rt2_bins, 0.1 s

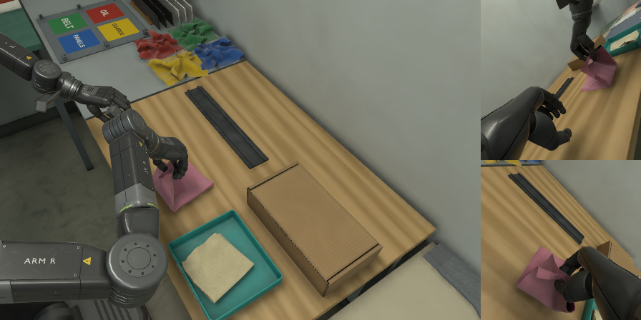R 472 -37 96, -13 -2 -99, 98 12 -13, 0, tips 14 42 123, 19 56 126, 5 55 124, -12 49 122, -27 51 109. L 430 205 96, 32 -26 -91, -70 58 -41, 28, tips 15 -25 124, 21 -68 126, 4 -69 125, -13 -69 122, -28 -71 109. Base. Camera 298 -649 841, 36 55 -76, 84 -54 0

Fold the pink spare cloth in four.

0 132 128 126 127 133 128 255 128 128 128 128 128 128 128 128 128 128 128 128 128 128 128 128 128 128 128 128 128 179 128 128 128 128 128 128 128 128 128 128 128 128 128 128 128 128 128 128
